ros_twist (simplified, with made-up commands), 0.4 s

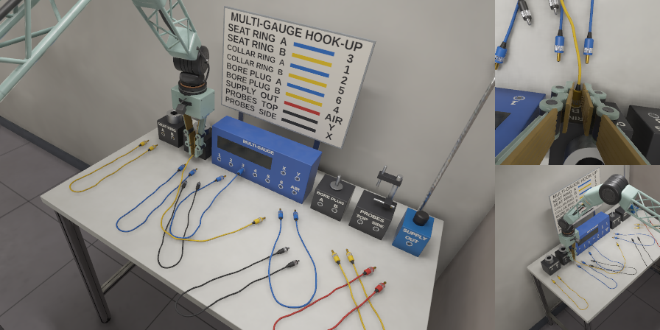R 951 235 53, 2 0 -100, 0 100 0, 13. Base. Camera 193 -384 754, 70 37 -62, 52 -85 8

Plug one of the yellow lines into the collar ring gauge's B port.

twist: {linear: {x: 0.000, y: 0.000, z: 0.000}, angular: {x: 0.00, y: 0.01, z: 0.00}}
gripper: {position: 0.029}
cmd_vel: {linear: {x: 0.000, y: 0.000}, angular: {z: 0.000}}
